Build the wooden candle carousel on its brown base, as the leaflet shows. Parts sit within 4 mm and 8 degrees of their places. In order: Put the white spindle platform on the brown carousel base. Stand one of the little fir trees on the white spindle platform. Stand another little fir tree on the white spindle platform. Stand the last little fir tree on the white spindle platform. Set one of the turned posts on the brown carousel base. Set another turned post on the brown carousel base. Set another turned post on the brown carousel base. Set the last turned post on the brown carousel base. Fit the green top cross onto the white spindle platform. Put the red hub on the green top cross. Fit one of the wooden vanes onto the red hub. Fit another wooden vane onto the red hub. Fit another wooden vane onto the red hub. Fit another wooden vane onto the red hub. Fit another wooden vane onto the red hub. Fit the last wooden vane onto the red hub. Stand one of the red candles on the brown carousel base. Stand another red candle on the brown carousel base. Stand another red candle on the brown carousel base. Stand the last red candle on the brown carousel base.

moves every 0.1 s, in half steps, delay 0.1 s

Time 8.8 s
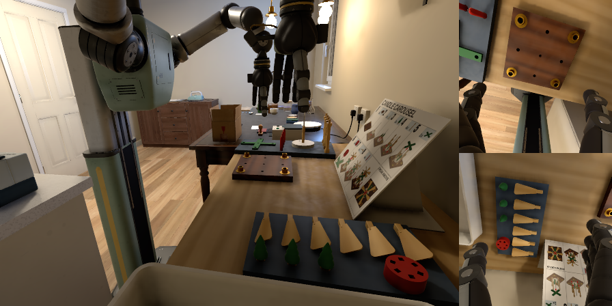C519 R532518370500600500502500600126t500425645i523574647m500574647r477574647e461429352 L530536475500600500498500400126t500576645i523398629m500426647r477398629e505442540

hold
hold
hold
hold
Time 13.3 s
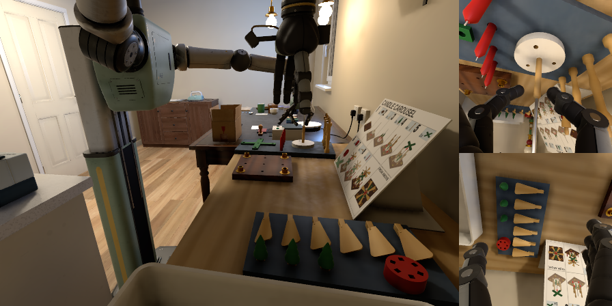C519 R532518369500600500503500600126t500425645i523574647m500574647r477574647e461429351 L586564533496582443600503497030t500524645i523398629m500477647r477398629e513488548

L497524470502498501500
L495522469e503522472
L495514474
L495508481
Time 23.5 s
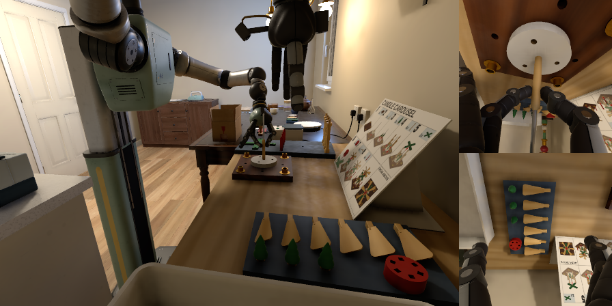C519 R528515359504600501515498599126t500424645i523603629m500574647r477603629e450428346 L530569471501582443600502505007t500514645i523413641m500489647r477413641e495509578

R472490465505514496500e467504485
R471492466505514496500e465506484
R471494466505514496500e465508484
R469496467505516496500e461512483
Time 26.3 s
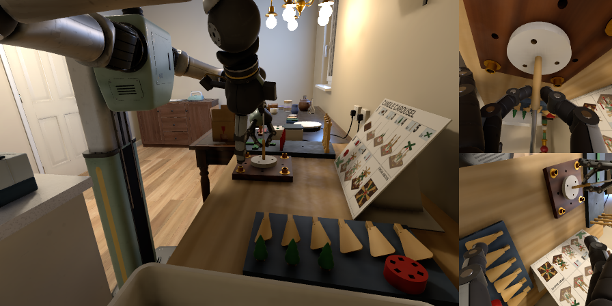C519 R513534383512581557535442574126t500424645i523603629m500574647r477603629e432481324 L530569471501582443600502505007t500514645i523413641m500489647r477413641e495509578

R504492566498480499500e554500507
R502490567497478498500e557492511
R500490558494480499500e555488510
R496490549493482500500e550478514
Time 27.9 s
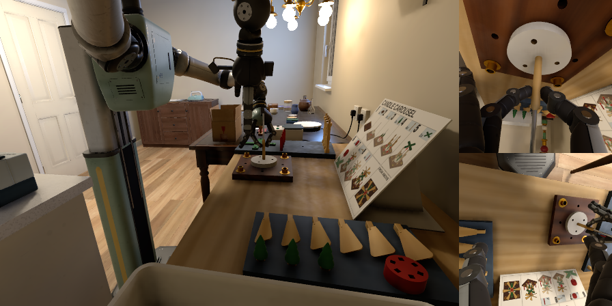C519 R510528405495596526501474597126t500424645i523603629m500574647r477603629e459454335 L530569471501582443600502505007t500514645i523413641m500489647r477413641e495509578

R493488484485500498500e501460517
R494488482485500498500e500462516
R495486481485500498500e498462515
R495488481487500499500e497464517
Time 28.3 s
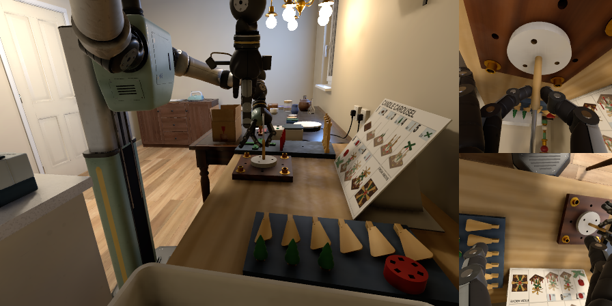C519 R510525401497599515500485599126t500424645i523603629m500574647r477603629e458446338 L530569472501582443600502505007t500514645i523413641m500489647r477413641e495509578

R494488482489502498500e495468516
R496488484489502498500e494470513
R495490485489502498500e497476512
R494490487492502498500e495480511
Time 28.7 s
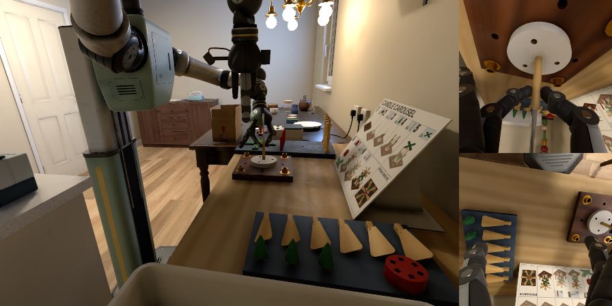C519 R509523396498600506501494600126t500424645i523603629m500574647r477603629e456440341 L530569472501582443600502505007t500514645i523413641m500489647r477413641e495509578

R496492488492502498500e498484508
R496492491e499486509
R495494492496500500500e500488507
R496494495e500490507 Lt500493497m500508497
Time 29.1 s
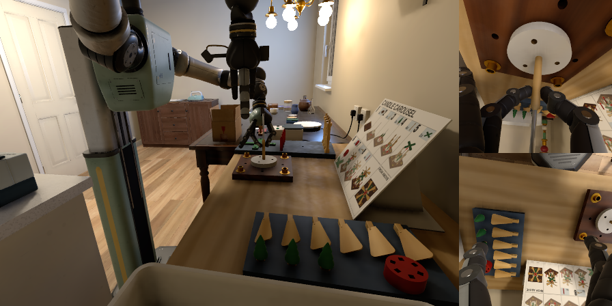C519 R509522393499600502502498600126t500424645i523603629m500574647r477603629e455437342 L530569472501582443600502505007t500514645i523413641m500489647r477413641e495509578

hold
hold
R499498502498500499500
hold
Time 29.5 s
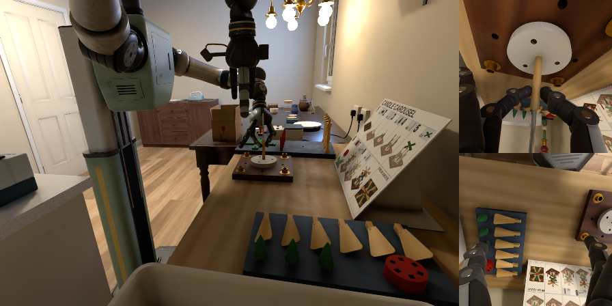C519 R509521393499600500502500600126t500424645i523603629m500574647r477603629e454436343 L530569472501582443600502505007t500514645i523413641m500489647r477413641e495509578

R497498501
hold
hold
hold
R495496501
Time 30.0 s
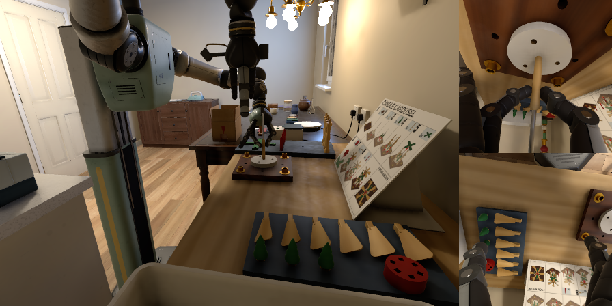C519 R509521393500600500502500600126t500424645i523603629m500574647r477603629e454436343 L530569472501582443600502505007t500514645i523413641m500489647r477413641e495509578

hold
hold
hold
R499508483501510498500t500503500m500497500 L499500502t500497499i500498499m500505498r500498499
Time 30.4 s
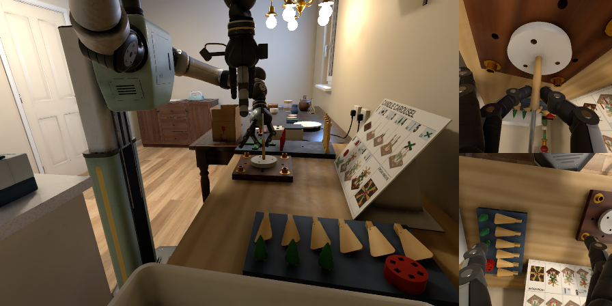C519 R508521393500600500502500600126t500424645i523603629m500574647r477603629e454436342 L530569472501582443600502505007t500514645i523413641m500489647r477413641e495509578

R501520463500522496500t500507500m500493500 L500502500t500501500i500499500m500501500r500499500
R502536450500534493500t500510500m500490500 Lm500499500
R501546444498544492500t500511500m500490500 Lt500501500
R500550446496548491500t500510500m500490500 Lt500501500m500499500
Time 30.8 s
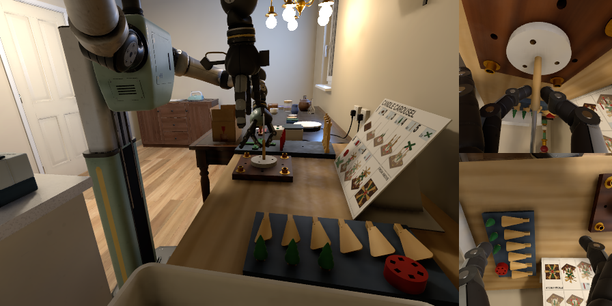C519 R509528382504600499526499596111t500434645i523603629m500563647r477603629e450445336 L531570471501582443600502505010t500515645i523413642m500488647r477413642e495509577

R500548451495550490500t500508500m500489500e487556471 L496498502t500501500i500498499m500498500r500498499
R500546453495550490500t500506499m500489499 L498494508t500505500i500497498m500494500r500497498
R499544455494550491500t500506499m500489499 L498490515t500508500i500493495m500491499r500493495
R501544456492550490500t500506500m500489500 L497478536t500511500i500493495m500489499r500493495
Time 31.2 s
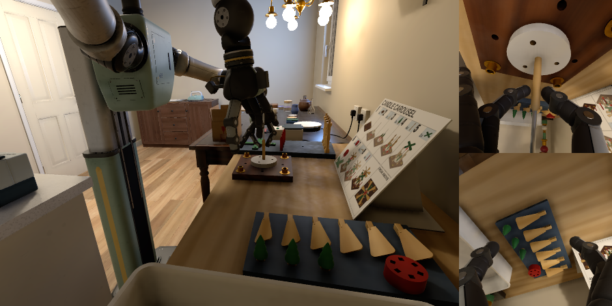C519 R510539371511599493560499580090t500442645i523603629m500551646r477603629e447456330 L530569473501582443600502505018t500519645i523411640m500483647r477411640e494508579

R501544456491550492500t500507500m500489500 L499470556500498500500i500492494r500492494
R502542459490550494500t500508500m500489501 L509470559500494500500t500505500i500492494r500492494
R501544456490550494500t500509500m500488500e515506502 L521474555502486501500i500493494r500493494
R502546454490550494500t500509500m500488500e518502504 L538474553503470502500i500494495r500494495
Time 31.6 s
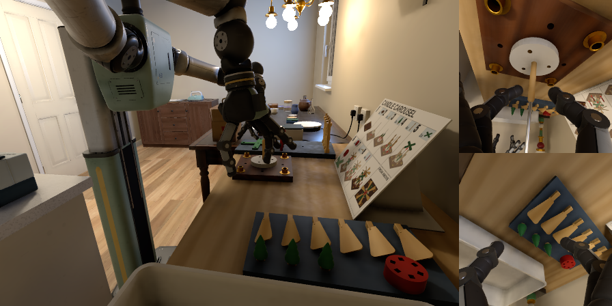C519 R511549361511598482586499551070t500450645i523603629m500538647r477603629e448460329 L533563484504582443599502511034t500527645i523402633m500475647r477402633e489504586

R503548453490550494500t500509500m500488500e526508507 L553472556504456500500i500496496r500496496
R501550452489550495500t500509500m500488500e533514508 L556470555504450500500
R501552452488548497500t500509500m500495500e539514509 L555470552506450501500e497474512
R503548457489538498500t500510500m500495500 L553468548506450501500
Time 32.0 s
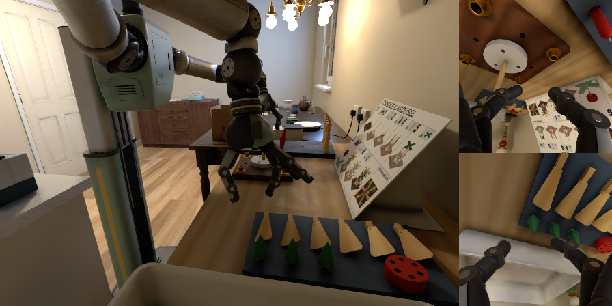C519 R512560350506595471599499516048t500459645i523603629m500525647r477603629e454463331 L545557496522585451589502545034t500527645i523401632m500475647r477401632e487499591

R501542468494528499500t500511500 L551470547505450503500i500498498r500498498
R500534481497516498500t500512500e518520504 L547472545505450503500
R498526492t500505500e509520501 L546470544505450503500i500498498r500498498
R497516498500500500500t500508498i500499501m500488496r500499501e507512500 L547470545505448503500e523464486
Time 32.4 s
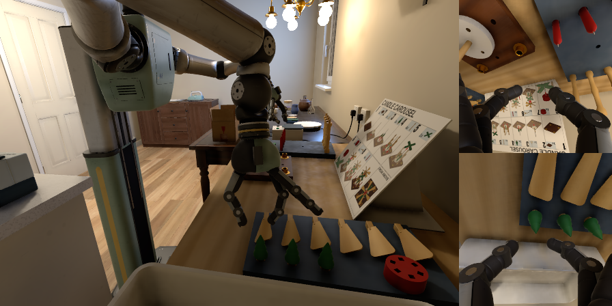C519 R512569345502594467600498502035t500470645i523603629m500523647r477603629e458466331 L557551506536587466566502575034t500527645i523403634m500475647r477403634e489495590

Rt500502500i500500499m500499500r500500499 L548470543504448505500e524448484
Rt500505500 L548470543504450505500i500497498r500497498e529442475
Rt500508498i500499501m500494498r500499501 L548472543504450505500e530440474
Rt500503500i500504497m500503501r500504497e502504501 L550470545504450505500i500496497r500496497e529440468
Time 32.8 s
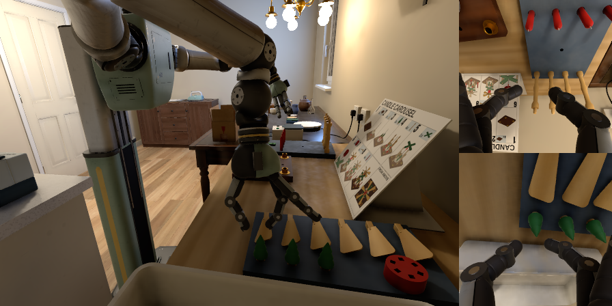C519 R512570345502595467600499503026t500475645i523600632m500519646r477600632e458467331 L568545516543589484533501594034t500527645i523402633m500475647r477402633e494483586

Ri500504496r500504496 L553468548501448505500i500495496r500495496e526436464
Ri500502498r500502498 L554470549501450505500e530438455
Ri500502498r500502498 L556470550501452505500e528436449
Ri500503497r500503497 L554474547502458504500e524440449
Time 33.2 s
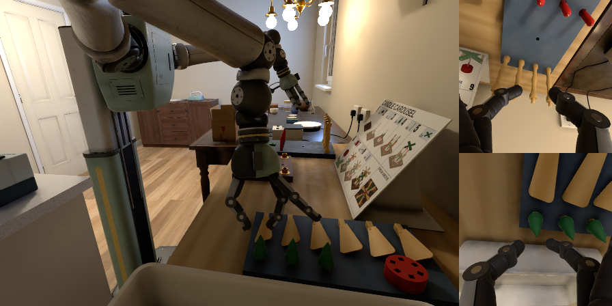C519 R512569345502595468600499503028t500476645i523600631m500522647r477600631e458467331 L581539527541591501495501600034t500527645i523398630m500475647r477398630e500469577

L545480541501466503500e519452453
L532490531499478502500e513474468
L519500523500488500500e511500481
L506504513e509506489
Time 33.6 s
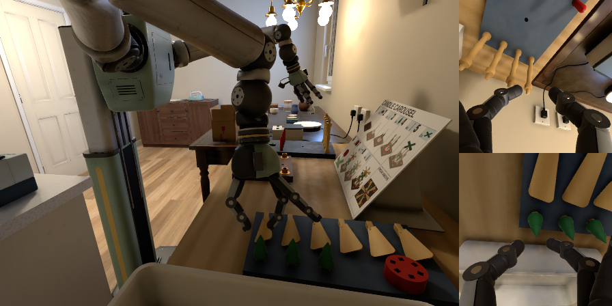C519 R512569345502595468600499503028t500476645i523601631m500522647r477601631e458467331 L589536534539592509477500597034t500527645i523397629m500475647r477397629e502463571

L500502504
hold
L497498501
R497500501
R498514499498498499500
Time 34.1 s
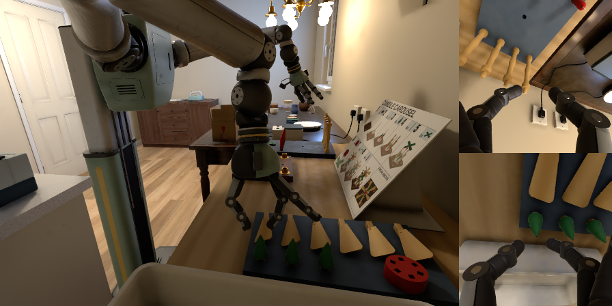C519 R512569345502595468600499503028t500476645i523601631m500522647r477601631e458467331 L589537535539592509477500597034t500527645i523397629m500475647r477397629e502463570

R500528496497496498500e511522502
R501534494495498497500e510532499
R499534495497498498500e505528499
R498528496e511520502
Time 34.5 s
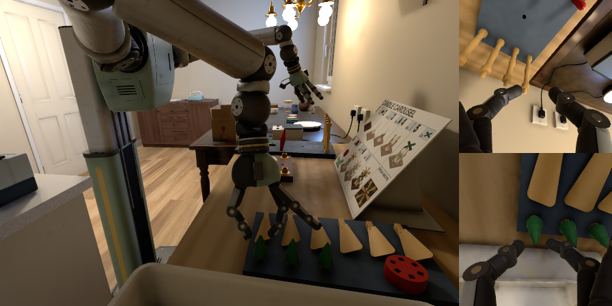C519 R513576344504594465600497504028t500476645i523601631m500522647r477601631e459472331 L590537535539592509477500597034t500527645i523397629m500475647r477397629e502463570

R498518499
R500508500
R497502501
hold
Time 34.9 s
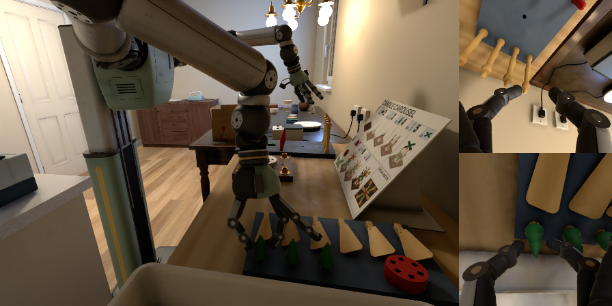C519 R513580344504594465600497505028t500476645i523601631m500522647r477601631e459474331 L589537535539592509477500597034t500527645i523397629m500475647r477397629e503463570

hold
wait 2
R498498503t500503500i500502498m500496500r500502498
Rt500505500m500494500
R498498503t500505500
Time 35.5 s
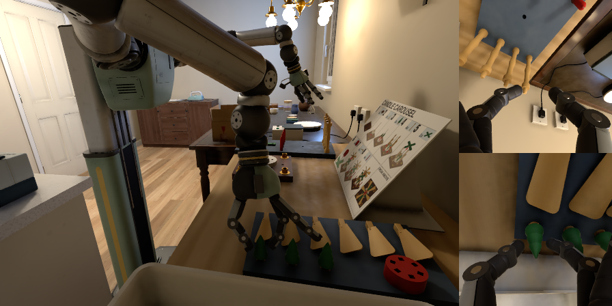C519 R513580344504594465600497505026t500477645i523600631m500521647r477600631e459474331 L589537535539592509477500597034t500527645i523397629m500475647r477397629e503463570

Rt500505500m500494500
Rt500505500m500494500
Rt500505500m500494500
Rt500501500m500498499
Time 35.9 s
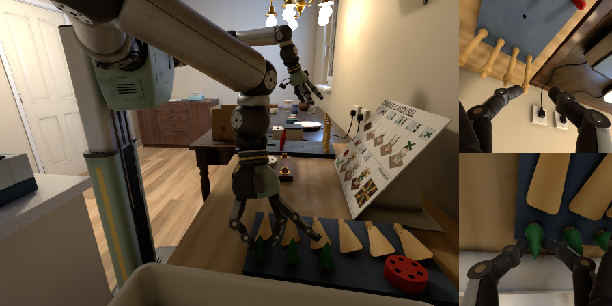C519 R513580344504594465600497505014t500482645i523600632m500515647r477600632e459474331 L589537535539592509477500597034t500527645i523397629m500475647r477397629e503463570

Rt500503499i500502498m500494497r500502498
Rt500504498i500498501m500491496r500498501
Rt500506498i500496503r500496503
Ri500496503r500496503
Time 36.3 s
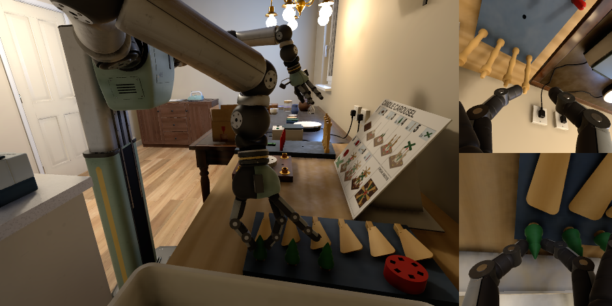C519 R513580344504594465600497505012t500483645i523597634m500513646r477597634e459474331 L589537535539592509477500597034t500527645i523397629m500475647r477397629e503463570

Ri500498502r500498502
Rm500492497
Ri500500499r500501500
R499490502i500499500m500491497r500499500
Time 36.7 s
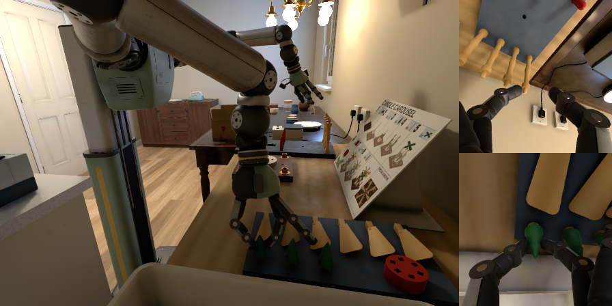C519 R513580344504594465600497505012t500483645i523593638m500513646r477593638e459474331 L589537535539592509477500597034t500527645i523397629m500475647r477397629e503463570

R499480502i500498501
R497474501i500494504
R498470503
R500460512500492500500
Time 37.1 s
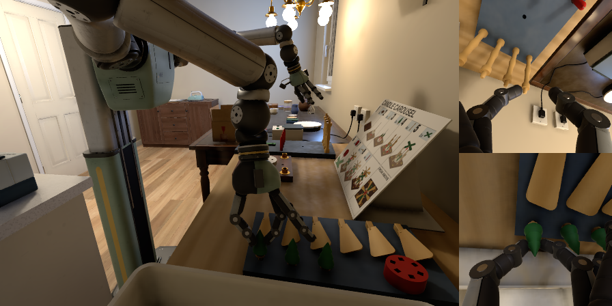C519 R513576344504594466600497505010t500483645i523589640m500511646r477587641e458473330 L590537535539592509477500597034t500527645i523397629m500475647r477397629e503463570

R504452528500478500500
R508456556500456500500
R514464581500438500500e512482507
R518474593498428499500e522478514
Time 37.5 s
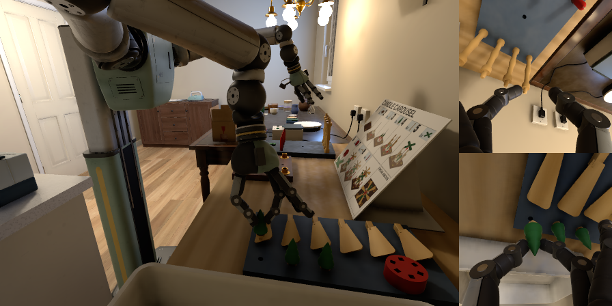C519 R515567353513594468596497529010t500483645i523585642m500511646r477587641e457470331 L589537535539592509477500597034t500527645i523397629m500475647r477397629e503463570

R517484592498426499500e518486509
R516490589500424500500e515494507
R515492587502424501500e513496506
R516494582501426498500t500506498m500494498e510508503
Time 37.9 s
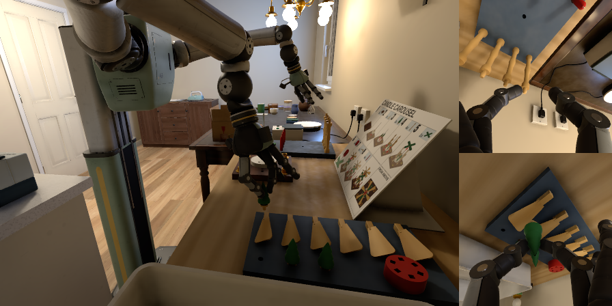C519 R519564373528594479565498576010t500483645i523585642m500511646r477587641e461468332 L590537535539592509477500597034t500527645i523397629m500475647r477397629e502463570

R517496580501424498500e504516498
R516498578501426498500e508510502
R515496575501426498500
R516494578500424500500
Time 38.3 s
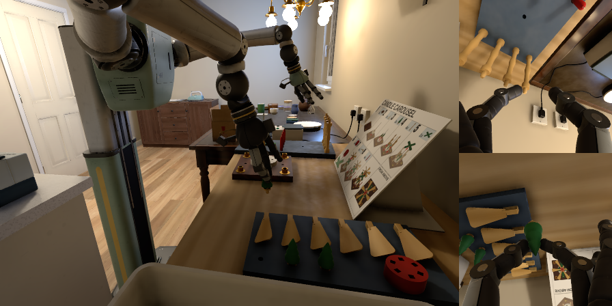C519 R523564391535594498514497599010t500484645i523585642m500512646r477587642e462470333 L589537535539592509477500597034t500527645i523397629m500475647r477397629e502463570

R517494576500424500500
R517496576503424499500
R518496574503426499500e538494523
R519496577501424498500e549486532
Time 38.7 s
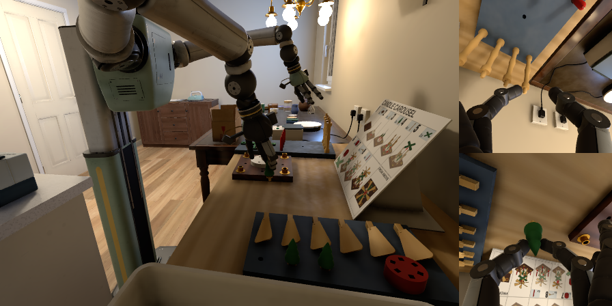C519 R527563408530594517458497591010t500484645i523585642m500512646r477587642e469469337 L590537535539592509477500597034t500527645i523397629m500475647r477397629e502463570

R518496579501422498500e554486538
R518496579501424498500e559486545
R519496580501424498500
R520496582501424498500
